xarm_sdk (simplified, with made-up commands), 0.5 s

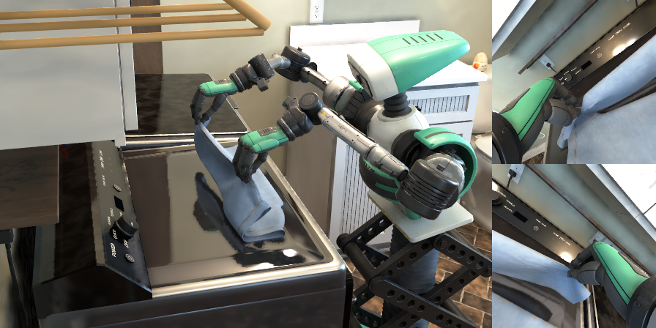R 578 -184 1097, 43 1 -90, 90 1 43, 0, tips 16 43 125, 20 55 127, 2 49 125, -13 47 121, -27 48 109. L 539 134 1079, 30 0 -95, -95 0 -30, 0, tips 16 -38 124, 22 -50 126, 8 -49 125, -12 -47 122, -27 -49 109. Base. Camera 892 1421 1734, -24 -87 -43, -96 26 1
right.set_servo_cartesian([577.8, -184.1, 1097.1, 154.4, -0.3, 91.1])
right.set_gripper_position(0)
right.move_thumb(15.5, 43.0, 125.3)
right.move_index(20.3, 55.2, 126.5)
right.move_middle(1.7, 49.1, 125.4)
right.move_ring(-12.6, 47.1, 121.2)
right.move_little(-27.1, 48.5, 109.2)
left.set_servo_cartesian([538.7, 133.8, 1078.6, -162.4, -0.1, -90.1])
left.set_gripper_position(0)
left.move_thumb(16.4, -38.4, 123.7)
left.move_index(22.2, -50.1, 125.6)
left.move_middle(7.9, -48.9, 125.2)
left.move_ring(-12.3, -46.9, 121.9)
left.move_little(-27.2, -49.2, 109.1)
base.move(0.0, 0.0, 0.0)

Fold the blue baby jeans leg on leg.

right.set_servo_cartesian([575.5, -184.8, 1092.6, 154.8, -0.4, 91.0])
right.move_thumb(19.7, 80.7, 105.1)
right.move_index(19.4, 33.2, 116.3)
right.move_middle(4.8, 39.1, 119.8)
right.move_ring(-12.5, 47.4, 121.6)
right.move_little(-27.5, 49.2, 109.2)
left.set_servo_cartesian([536.5, 134.4, 1074.9, -162.4, -0.1, -90.1])
left.move_thumb(19.2, -71.1, 106.5)
left.move_index(18.7, -30.3, 116.3)
left.move_middle(5.4, -38.9, 119.7)
left.move_ring(-12.3, -47.6, 121.9)
left.move_little(-27.6, -49.5, 109.1)
base.move(0.2, -0.1, 0.0)
